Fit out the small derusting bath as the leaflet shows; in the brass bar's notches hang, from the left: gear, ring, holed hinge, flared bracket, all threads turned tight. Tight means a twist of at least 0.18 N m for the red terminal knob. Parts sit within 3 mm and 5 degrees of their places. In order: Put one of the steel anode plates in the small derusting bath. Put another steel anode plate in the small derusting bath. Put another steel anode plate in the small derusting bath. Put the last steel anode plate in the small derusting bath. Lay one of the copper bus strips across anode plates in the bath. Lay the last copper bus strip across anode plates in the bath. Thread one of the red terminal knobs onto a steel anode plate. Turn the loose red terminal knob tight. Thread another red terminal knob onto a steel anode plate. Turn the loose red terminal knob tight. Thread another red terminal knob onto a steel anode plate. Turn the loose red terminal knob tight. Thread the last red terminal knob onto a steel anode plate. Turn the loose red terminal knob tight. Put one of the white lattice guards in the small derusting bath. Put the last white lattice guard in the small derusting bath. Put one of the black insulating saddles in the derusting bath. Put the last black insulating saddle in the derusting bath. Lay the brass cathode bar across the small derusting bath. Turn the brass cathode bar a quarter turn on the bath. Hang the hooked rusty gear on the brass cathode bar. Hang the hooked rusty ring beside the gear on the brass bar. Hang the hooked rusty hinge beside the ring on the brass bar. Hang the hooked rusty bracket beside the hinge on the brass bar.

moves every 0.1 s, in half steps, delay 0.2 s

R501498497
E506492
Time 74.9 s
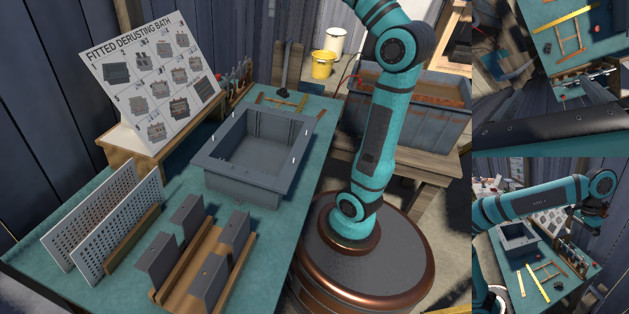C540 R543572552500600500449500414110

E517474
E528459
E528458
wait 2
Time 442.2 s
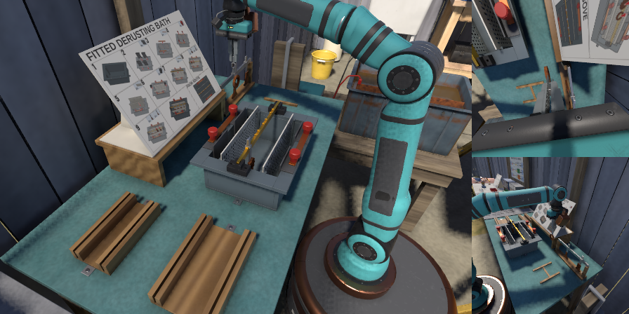C540 R502596493500600500409500541005

R538474345
R540474344
R540474344
R540476344
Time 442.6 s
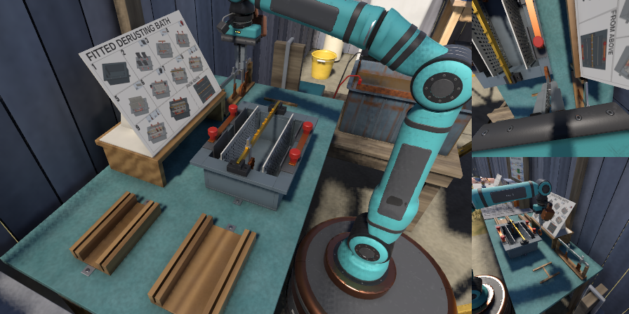C540 R507593470500600501409500540005

R540474344
R540476344
R540474344498500501500
R538476345
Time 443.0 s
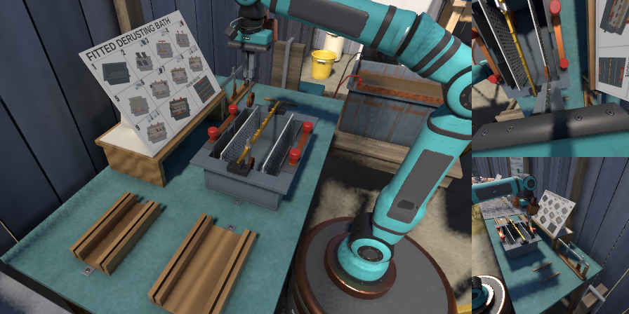C540 R513589447500600501409500541005

R537486352
R527532389
R515580432
R504612470
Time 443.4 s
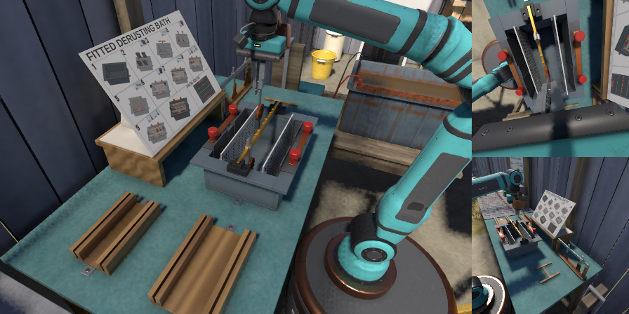C540 R518586424500600501409499541005

R496618491
R492600501
R489576505
R491546504
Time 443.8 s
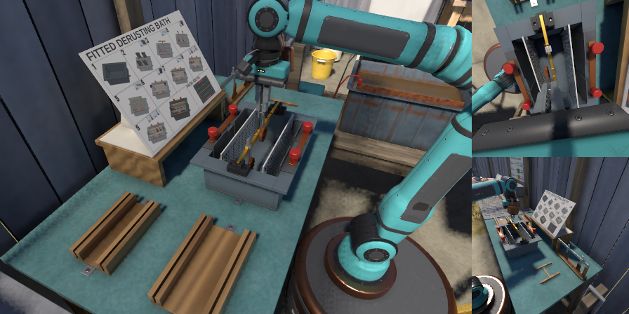C540 R520599415500600500409500541005

R495522502
hold
hold
hold
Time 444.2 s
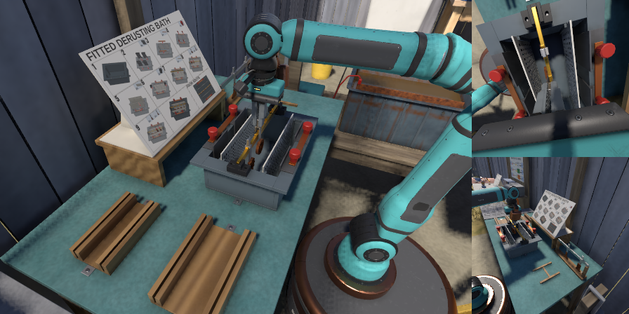C540 R518609416500600500409500541005

hold
hold
R503498501
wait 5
R502504499
R500512500
R500516500
R500516500
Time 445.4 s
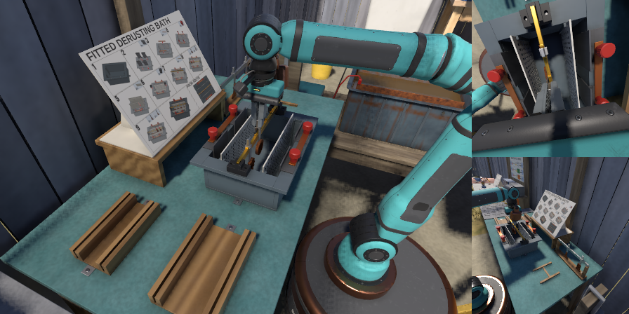C540 R518610416500600500409500541005

hold
R502504499
hold
hold
